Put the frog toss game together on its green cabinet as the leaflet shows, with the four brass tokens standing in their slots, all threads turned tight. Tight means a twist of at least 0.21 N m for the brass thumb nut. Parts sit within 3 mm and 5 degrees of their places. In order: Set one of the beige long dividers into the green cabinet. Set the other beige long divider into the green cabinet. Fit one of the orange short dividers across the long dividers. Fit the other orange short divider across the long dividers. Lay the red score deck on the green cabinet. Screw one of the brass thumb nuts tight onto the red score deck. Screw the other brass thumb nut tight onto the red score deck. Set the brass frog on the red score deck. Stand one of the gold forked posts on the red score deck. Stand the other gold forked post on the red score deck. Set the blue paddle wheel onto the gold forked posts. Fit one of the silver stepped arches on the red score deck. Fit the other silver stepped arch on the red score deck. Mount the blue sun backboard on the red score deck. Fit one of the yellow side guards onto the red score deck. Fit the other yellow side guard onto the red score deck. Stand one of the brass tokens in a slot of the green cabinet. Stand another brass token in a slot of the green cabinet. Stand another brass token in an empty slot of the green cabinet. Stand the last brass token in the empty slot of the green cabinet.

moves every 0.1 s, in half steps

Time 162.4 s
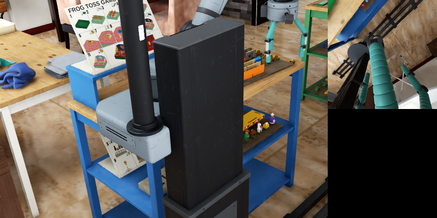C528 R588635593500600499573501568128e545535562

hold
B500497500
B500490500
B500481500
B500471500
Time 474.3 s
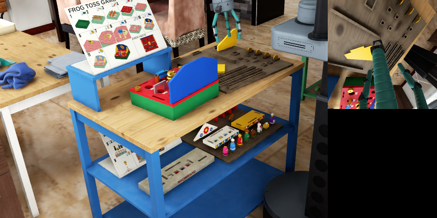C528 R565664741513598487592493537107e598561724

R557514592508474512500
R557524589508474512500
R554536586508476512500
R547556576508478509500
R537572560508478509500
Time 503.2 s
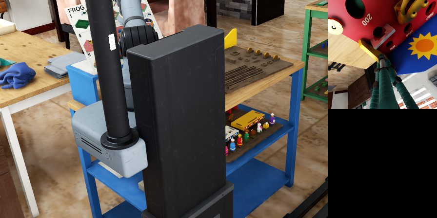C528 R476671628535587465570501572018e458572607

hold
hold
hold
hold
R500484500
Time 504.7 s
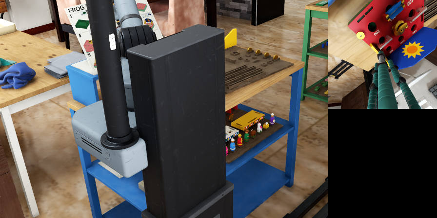C528 R465656639535592482562492578041e452561601

hold
R500500500
hold
hold
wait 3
B500498500
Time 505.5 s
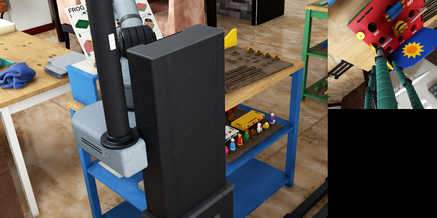C528 R465656639535592482562491578067e452561601

B500494500
B500488500
B500481500
B500475500
B500469500
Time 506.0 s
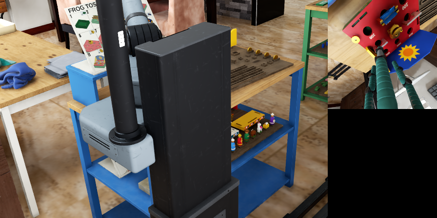C528 R471656644535592482561491578067e458561606

B500463500
B500458500
B500453500
B500448500
B500443500
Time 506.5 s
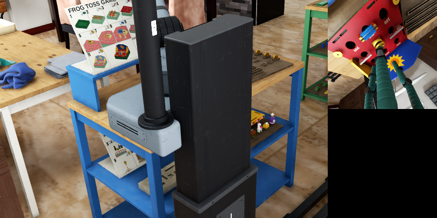C528 R488656660535592482562491578067e475561622

B500439500
B500436500
B501433499
B501431499
B500429500
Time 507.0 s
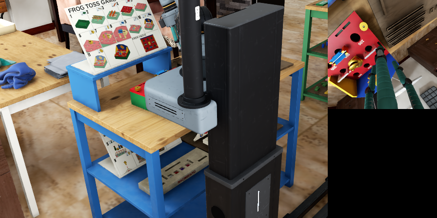C528 R514656684535592482562491578067e501561646

B500428500
B500426500
B500426500
B501426500
B501427500
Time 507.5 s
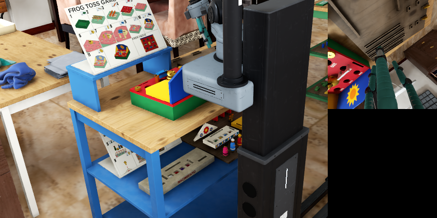C528 R544656711535592482562492578067e530561673

B500429500
B500431500
B500433500
B500436500
B500440500
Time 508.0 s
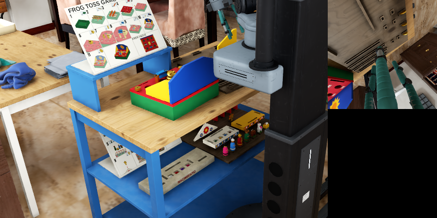C528 R571657736535592482562492578067e558561698

B500444500
B501448500
B501452500
B500458499
B500463499
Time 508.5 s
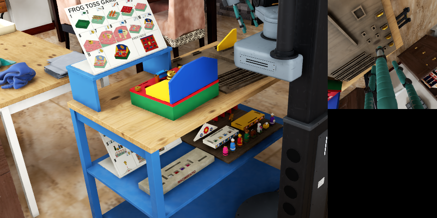C528 R591657755535592482562492578067e578561716

B500469500
B500475501
B500482500
B500488500
B500494500
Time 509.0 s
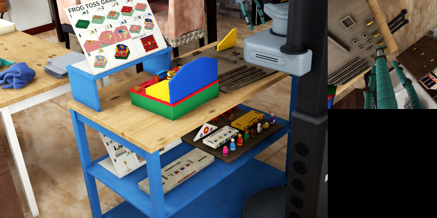C528 R600657763535592482562492578067e587561725

hold
hold
hold
hold
hold
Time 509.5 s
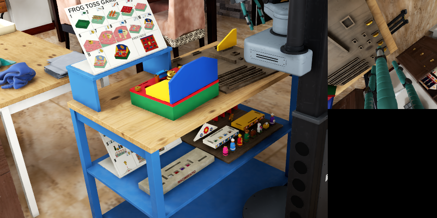C528 R600656763535592482562491578067e587561725

R481508533507496501500
R458516566514490501500
R440520575522484502500
R433518572526482503500
R431514568529480502500
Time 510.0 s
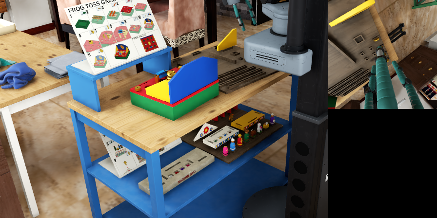C528 R589660777535594498554481582067e580568726

R431514568528480500500
R431520568530480498500
R432526566530480498500
R442540556527482498500
R453552547524484499500
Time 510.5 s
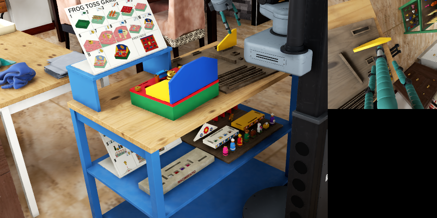C528 R573667794535590527540460583067e569574726

R472554529518488499500
R487548513511492499500
R495528503
R497510500502498501500
hold
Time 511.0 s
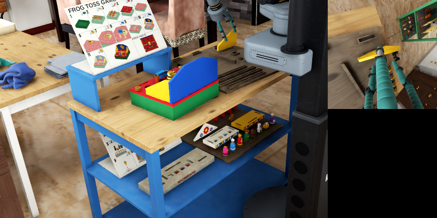C528 R569677797534587536534453581067e566580726

hold
hold
R502508501502498501500
R503518505
R512538514502498501500
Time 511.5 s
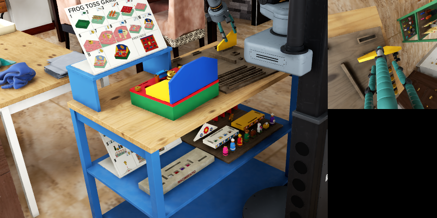C528 R569678798533587537534452581067e567581726

R515552522
R515540520
R507520511
hold
hold
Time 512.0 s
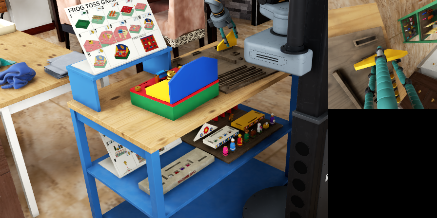C528 R572686801532587538534452581067e568589729

hold
R500500500500500500460
R500500500500500500460
R500500500500500500460
R500500500500500500460
